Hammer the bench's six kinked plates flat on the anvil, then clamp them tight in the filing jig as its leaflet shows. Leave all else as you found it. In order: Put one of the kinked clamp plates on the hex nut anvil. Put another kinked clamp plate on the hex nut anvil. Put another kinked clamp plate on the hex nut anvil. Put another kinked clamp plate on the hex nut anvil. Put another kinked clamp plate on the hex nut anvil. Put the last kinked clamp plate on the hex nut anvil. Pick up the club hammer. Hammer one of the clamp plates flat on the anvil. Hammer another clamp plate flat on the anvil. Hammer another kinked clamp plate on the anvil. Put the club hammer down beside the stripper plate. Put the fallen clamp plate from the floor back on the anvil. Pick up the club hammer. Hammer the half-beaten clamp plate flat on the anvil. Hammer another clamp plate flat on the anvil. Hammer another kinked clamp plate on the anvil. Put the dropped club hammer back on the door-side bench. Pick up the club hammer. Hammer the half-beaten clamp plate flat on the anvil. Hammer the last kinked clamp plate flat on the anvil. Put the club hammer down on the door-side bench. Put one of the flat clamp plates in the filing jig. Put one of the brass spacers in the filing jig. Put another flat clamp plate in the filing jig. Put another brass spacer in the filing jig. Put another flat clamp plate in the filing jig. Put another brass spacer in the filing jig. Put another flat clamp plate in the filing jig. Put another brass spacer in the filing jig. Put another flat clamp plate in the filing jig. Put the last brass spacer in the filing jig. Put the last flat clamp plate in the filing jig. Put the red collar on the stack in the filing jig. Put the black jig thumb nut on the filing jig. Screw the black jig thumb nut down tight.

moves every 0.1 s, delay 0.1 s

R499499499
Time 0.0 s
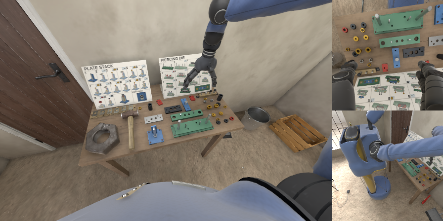C550 R551606389500600500400500495152t500408677i515590678m485590678e639487334 E497551

hold
R499498499
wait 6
R497499499t500501500i500499500m500499500
R486499499t500509500i500491500m500491500
R472499500500501500500t500512500i500488500m500488500
R457499501500502500500t500511499i500489499m500489499e471498521
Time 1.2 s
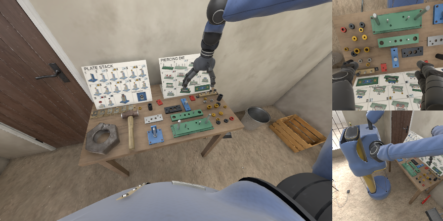C550 R544606390500600500400500496139t500418677i515580679m485580679e634487337 E497551

R449500501500502500500t500508499i500490499m500490499e465497524
R446500501500502501500t500507500i500489500m500489500e463498524
R447500500500503501500t500506500i500488500m500488500e463500523
R450500500500503501500t500506500i500488500m500488500e465502521
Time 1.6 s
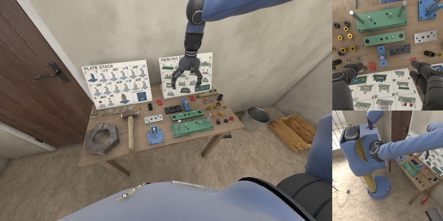C550 R525607390500600500400500500119t500426677i515568678m485568678e618485347 E497551

R454500500501502501500t500507500i500488500m500488500e468503518
R460499501501501502500t500508500i500488500m500488500e473503515
R467500500500501501500t500508500i500488500m500488500e478503512
R475499499500501501500t500509500i500488498m500488498
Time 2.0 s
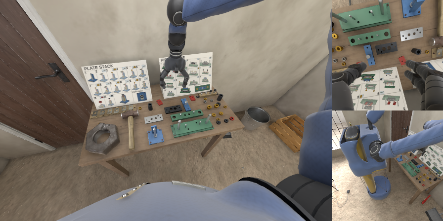C550 R509607391499600500400499502096t500435677i515554678m485554678e605485353 E497551

R482499499t500509500i500488493m500488493
R491498500t500510500i500488487m500488487
R497499499t500510500i500487485m500487485
R499499499t500510498i500489489m500489489
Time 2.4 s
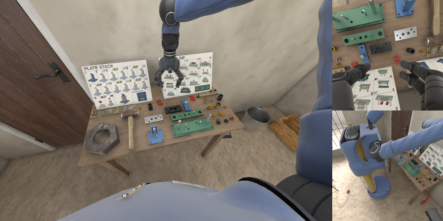C550 R504607391498600500400498502067t500447677i515537666m485537666e602485355 E497551

Rt500512490i500490494m500490494
Rt500512485i500498498m500498498
Rt500512485i500496500m500496500
R499498498t500510491i500497500m500497500
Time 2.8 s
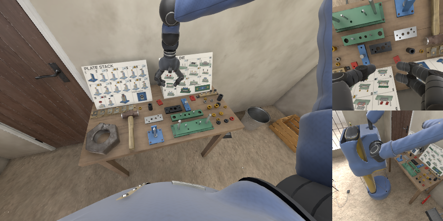C550 R504607391498600500400498502044t500463663i515529660m485529660e602485355 E497551

Rt500508496
R498498498t500506499
Rt500495503i500498499m500498499
Rt500503499i500494498m500494498
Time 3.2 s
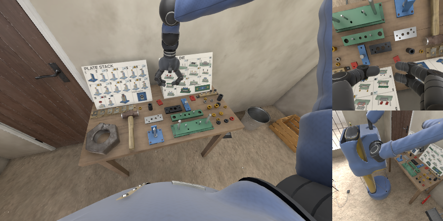C550 R503607391498600500400498502034t500470659i515526660m485526660e601485355 E497551

Rt500503499i500500501m500500501
Ri500502501m500502501 B498502501
Ri500503501m500503501 B493506504
B485513508
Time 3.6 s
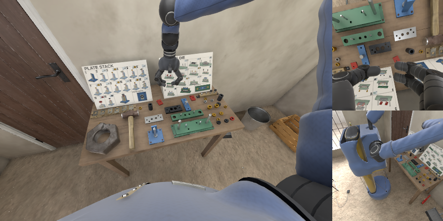C551 R503607390498600500400498502031t500472658i515526660m485526660e602485354 E497551

B477520513
B469526517
B462532521
R500499499 B456537524
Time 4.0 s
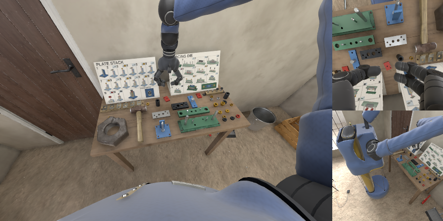C551 R503607390498600500400498502031t500473658i515526660m485526660e601485354 E497551

B452540527
B448543529
B446545530
B445546530
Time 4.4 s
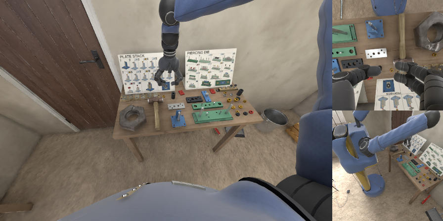C550 R503607391498600500400498502031t500473658i515526660m485526660e601485354 E497551

B446544529
B450542528
B453540526
B458535523
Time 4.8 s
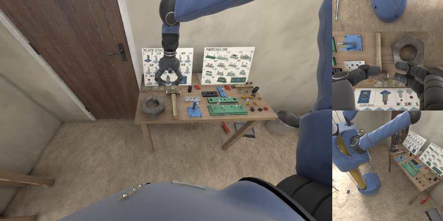C550 R504607391498600500400498502031t500473658i515526660m485526660e602485355 E497551

B464530520
B471525517
B479518512
B487511507
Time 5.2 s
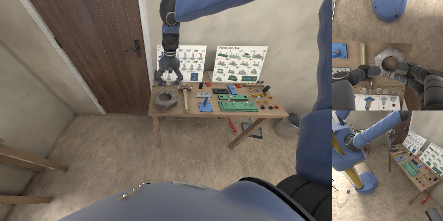C550 R504607392499600500400499502031t500473658i515526660m485526660e603485356 E497551

hold
hold
hold
hold
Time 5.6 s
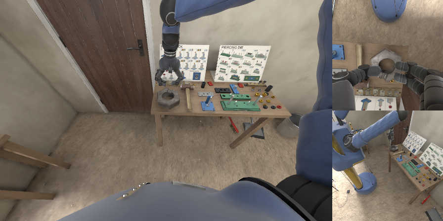C550 R504607391498600500400498502031t500473658i515526660m485526660e601485354 E497551

hold
R498498498 E497496
E482480
E463460
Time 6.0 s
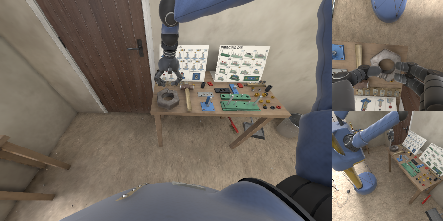C549 R501607391498600500400498501031t500473658i515526660m485526660e600485356 E497549

E452447
E459455
hold
hold
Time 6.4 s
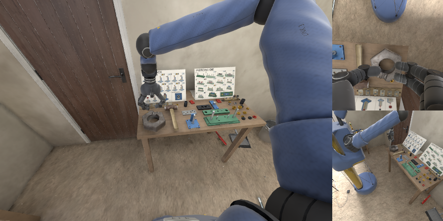C539 R474611386498600500401498484031t500473658i515526660m485526660e577489369 E487539

hold
hold
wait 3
R499502499e501505501
R499509499e501512501
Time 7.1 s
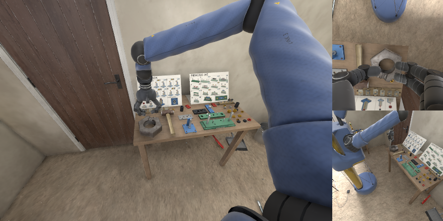C538 R472611386498600500402498483031t500473658i515526660m485526660e575489370 E486538

R500517498e501520501
R500523498e501526502
R499525499e500527503
R499524499e500526502
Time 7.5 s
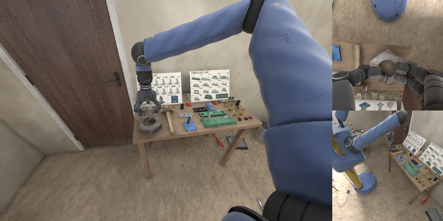C538 R472613386498600500402498483031t500473658i515526660m485526660e575490370 E486538

R499521499e500524501
R499520498e501524501
R499517499e501522500
R500510499e502516499
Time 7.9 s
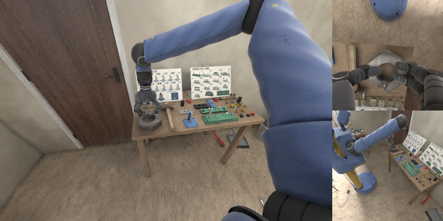C538 R472613386498600500402498482031t500473658i515526660m485526660e575490370 E486538

hold
hold
hold
hold
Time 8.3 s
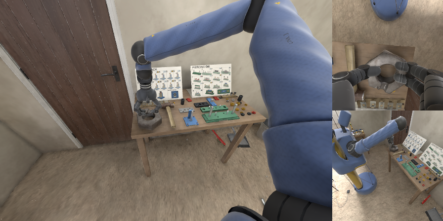C538 R472611386498600500402498482031t500473658i515526660m485526660e575489370 E486538

R499500499
R500504499
R501512499
R502517499
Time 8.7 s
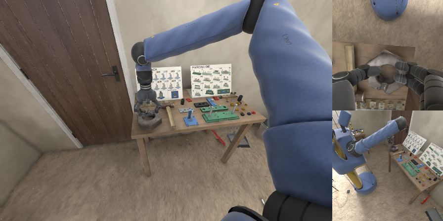C538 R473614386498600500402498483031t500473658i515526660m485526660e575491371 E486538

R502516499
R501510499
hold
R499500499
